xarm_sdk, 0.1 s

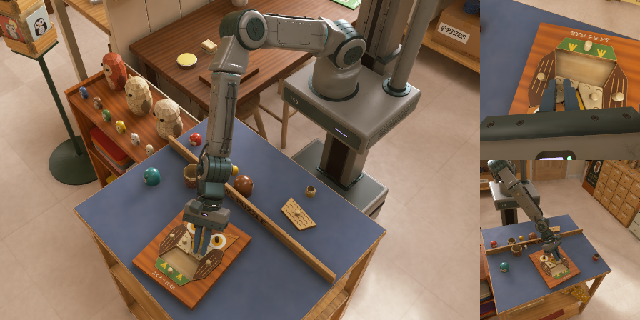R 748 133 48, 54 30 -79, 48 -88 -1, 10. Camera 1076 624 1144, -43 -45 -78, -73 68 1
arm.set_servo_cartesian([748.0, 133.2, 47.8, -179.6, -37.9, 28.4])
arm.set_gripper_position(80)

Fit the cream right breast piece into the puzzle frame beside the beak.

arm.set_servo_cartesian([748.1, 133.2, 43.2, -179.6, -37.9, 28.4])
arm.set_gripper_position(0)
